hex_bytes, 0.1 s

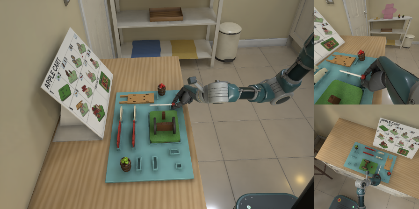R 59 721 800, -66 75 -3, -4 0 100, 5, tips 15 32 125, 16 59 127, 6 44 74, -10 41 66, -21 39 59. Base. Camera 750, -2 67 74, 100 2 0

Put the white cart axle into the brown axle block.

800800800800800800FFF80683B7EF8087CC7F08008007EC8018007EC80780A7E2800800800
